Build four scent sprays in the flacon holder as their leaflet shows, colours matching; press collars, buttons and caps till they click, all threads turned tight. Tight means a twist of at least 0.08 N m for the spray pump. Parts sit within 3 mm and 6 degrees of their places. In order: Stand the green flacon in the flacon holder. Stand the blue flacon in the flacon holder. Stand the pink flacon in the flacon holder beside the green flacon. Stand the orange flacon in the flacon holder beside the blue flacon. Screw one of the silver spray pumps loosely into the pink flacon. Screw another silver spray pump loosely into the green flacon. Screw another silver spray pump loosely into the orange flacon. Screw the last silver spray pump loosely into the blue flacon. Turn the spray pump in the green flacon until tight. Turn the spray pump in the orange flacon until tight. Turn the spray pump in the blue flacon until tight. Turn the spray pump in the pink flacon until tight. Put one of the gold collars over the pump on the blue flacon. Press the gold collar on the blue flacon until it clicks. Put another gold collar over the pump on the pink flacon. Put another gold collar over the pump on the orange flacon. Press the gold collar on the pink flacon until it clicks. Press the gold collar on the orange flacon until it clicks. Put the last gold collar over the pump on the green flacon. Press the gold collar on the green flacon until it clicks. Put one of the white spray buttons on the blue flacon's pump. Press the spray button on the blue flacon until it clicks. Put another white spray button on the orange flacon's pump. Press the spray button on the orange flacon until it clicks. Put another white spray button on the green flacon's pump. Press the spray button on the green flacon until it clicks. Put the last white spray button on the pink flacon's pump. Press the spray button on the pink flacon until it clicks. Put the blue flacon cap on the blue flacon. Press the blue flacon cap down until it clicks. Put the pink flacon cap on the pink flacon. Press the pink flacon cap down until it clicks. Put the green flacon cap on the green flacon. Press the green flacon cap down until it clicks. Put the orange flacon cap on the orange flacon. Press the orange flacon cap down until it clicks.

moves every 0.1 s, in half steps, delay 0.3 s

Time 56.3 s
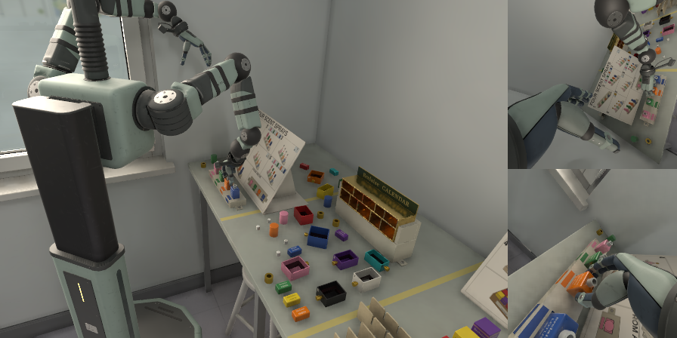C527 R478663541500600500463500593034t512514605i520560605m506561606r492536547e486552527 L445559582500600499400500505080t513510603i518411604m503411605r489410602e368510540

R497464497t500497500i500503500m500503500
R497452499t500494500i500507500m500508500r500499503
R497450499t500495500i500507500r500498505
R497466499t501498500r500498505
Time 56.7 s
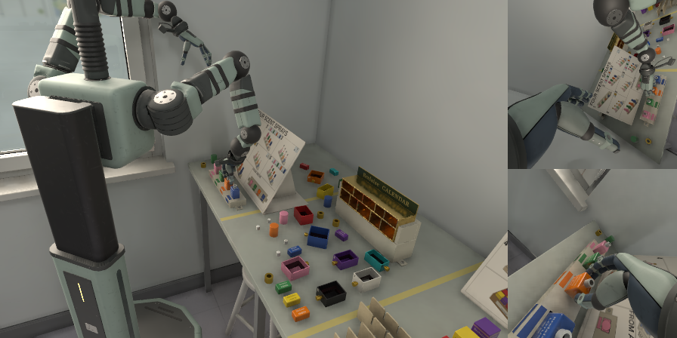C527 R478659541500600500463500593037t512513605i520562605m506563605r492536547e485549527 L445559582500600499400500505080t513510603i518411604m503411605r489410602e368509540

Rr500499505
hold
R499500498
Rr500500501
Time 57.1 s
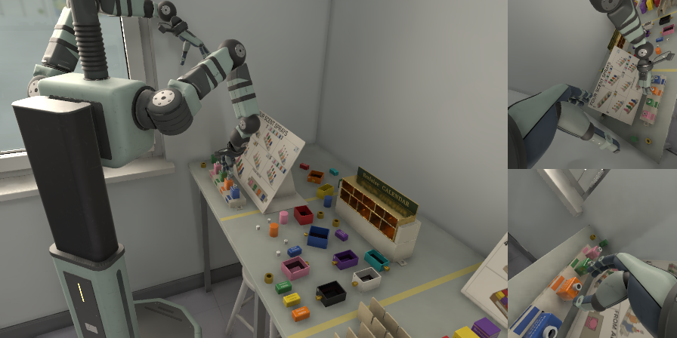C527 R478652541500600500463500593048t513509605i520569605m506570606r492534553e482542526 L445559582500600500400500505080t513510603i518411604m503411605r489410602e368509540

B500500497
B501500491
B501500483
B502500475
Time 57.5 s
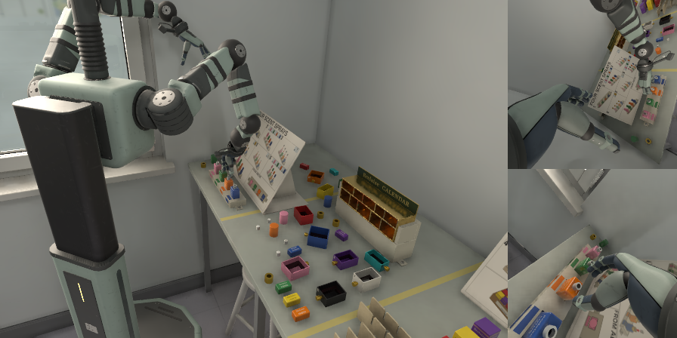C527 R479653541500600500463500593048t513509605i520569605m506570605r492533555e483542526 L445559582500600499400500506080t513510603i518411604m503411605r489410602e368509540

B502500469
B503500462
B503499457
B504499450
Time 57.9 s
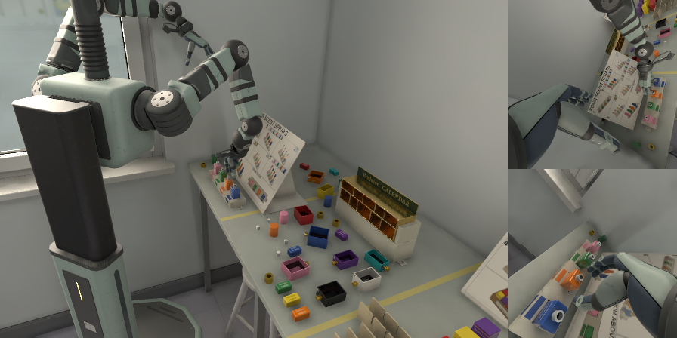C527 R483653535500600500469500595048t513509605i520569605m506570605r492533555e486542520 L453559579500600499401500512080t513510603i518411604m503411605r489410602e373509542

B504499444
B505500439
B505500435
B505500430
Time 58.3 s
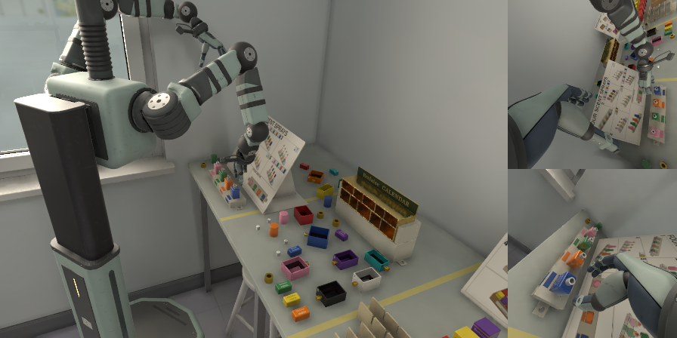C527 R492653522500600500483500599048t513509605i520569605m506570605r492533555e493542507 L468559570500600499404500526080t513510603i518411604m503411605r489410602e384509545

B505499425
B506499422
B506499420
B506499417
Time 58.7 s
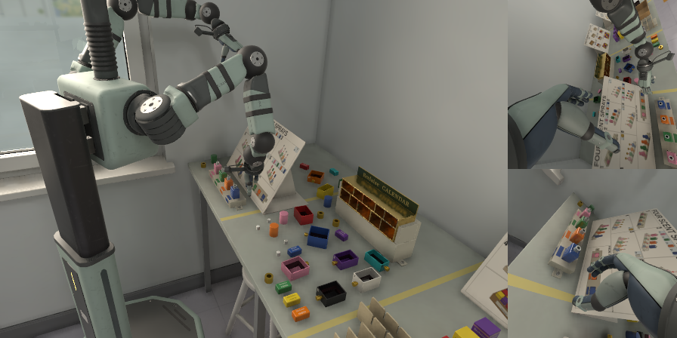C527 R501653502500600500503500600048t513509605i520569605m506570605r492533555e499542487 L487559554500600499411500545080t513510603i518411604m503411605r489410602e400509546

B506499414
B506499413
B506499413
B507499412
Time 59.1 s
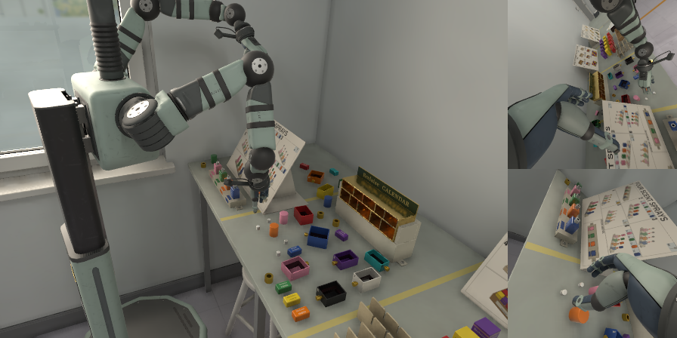C527 R507653476500600500527500596048t513509605i520569605m506570605r492533555e501542462 L506559530500600500424500565080t513510603i518411604m503411605r489410602e418509543

B507499412
B506499414
B506499417
B506499418
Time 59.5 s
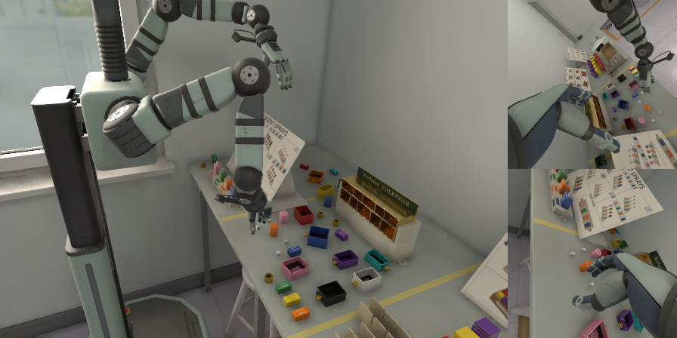C527 R505653448500600500551500586048t513509605i520569605m506570605r492533555e496542436 L518559500500600500444500583080t513510603i518411604m503411605r489410602e437509536

B506500422
B505500424
B505499428
B505499432
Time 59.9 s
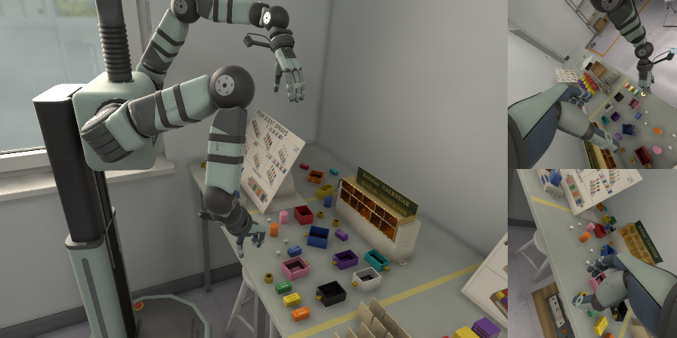C527 R498653423500600500570500572048t513509605i520569605m506570605r492533555e486542413 L522559471499600500465500594080t513510603i518411604m503411605r489410602e452509524

B505499437
B504500443
B504500448
B504500453
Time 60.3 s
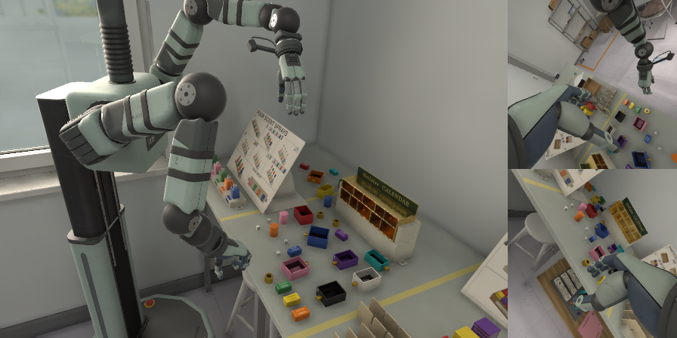C527 R487653404500600500583500556048t513509605i520569605m506570605r492533555e473542397 L521559446499600500484500599080t513510603i518411604m503411605r489410602e463509512

B503499460
B502499467
B502500473
B502500480
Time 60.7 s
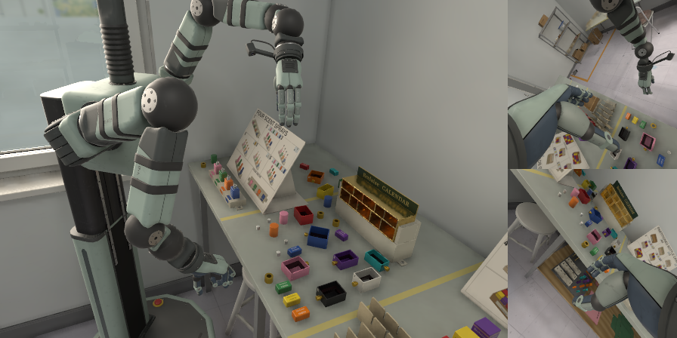C527 R477653393500600500590500544048t513509605i520569605m506570605r492533555e463542387 L516559429499600500498500600080t513510603i518411604m503411605r489410602e469509503

B501500487
hold
hold
hold
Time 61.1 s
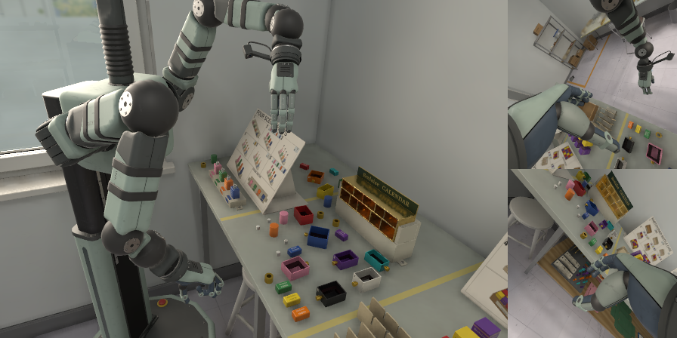C527 R472653388500600500592500538048t513509605i520569605m506570605r492533555e458542383 L514559421500600500505500600080t513510603i518411604m503411605r489410602e471509499

hold
Lr500506501
Li501500500m501500500r500528499
Li502500500r501552479
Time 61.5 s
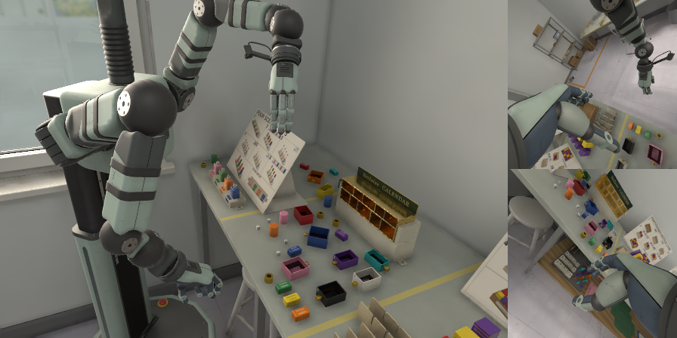C527 R472653388500600500592500538048t513509605i520569605m506570605r492533555e457542383 L514559422499600500505500600080t513510603i518411604m503411605r489410602e471509498

Lm502500500r502547457
Lr500525460
hold
Lr501501493
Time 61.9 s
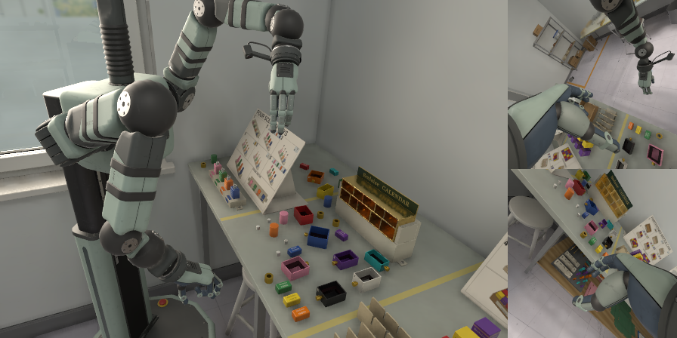C527 R472653388500600500592500538048t513509605i520569605m506570605r492533555e457542383 L514559421499600500505500600080t513510603i519411604m505411605r491462581e471509498

Lr501500495
L502500508501496502500t500497501i500506501m500503500
L514504517502488506500t500494501i500509501m500507500r500499498
L530512530504474511500t500491501i500511501m500509500
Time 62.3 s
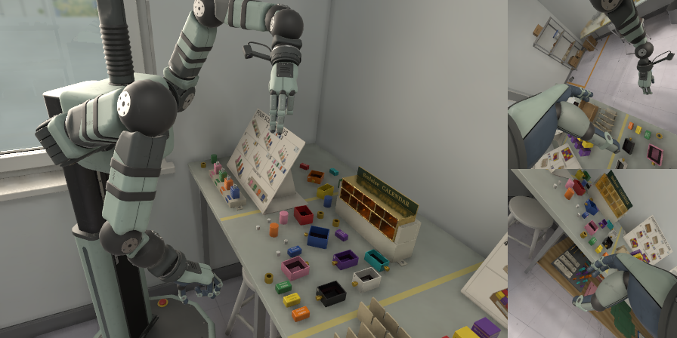C527 R472653388500600500592500538048t513509605i520569605m506570605r492533555e457542383 L514559421499600500505500600080t513511603i520411604m506411605r492467558e471509498

L553522542506458519500t500490500i500510500m500510500
L569532554508446525500t500489500i500510500m500511500
L578540562509440529500t500489500i500511500m500511500
L578546568510436531500t500489500i500511500m500511500
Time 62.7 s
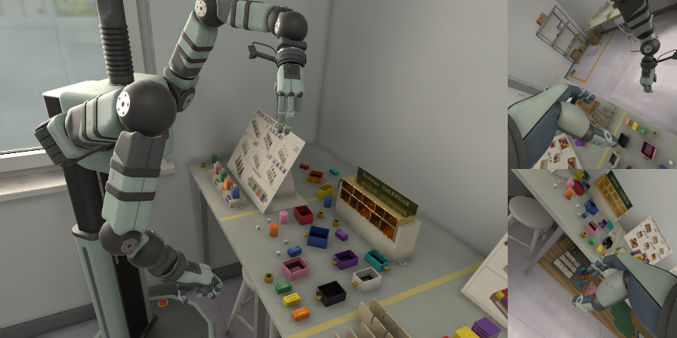C527 R472653388500600500592500538048t513509605i520569605m506570605r492533555e457542383 L520562426491600502487497599067t513501605i520424606m505420605r492466556e473510501

L575548573511434528500t500489500i500510500m500511500
L569550575511434528500t500490500i500504500m500505500
L564552577511436528500t500497500i500503500m500505500
L560556580510436526500t500497500m500504500
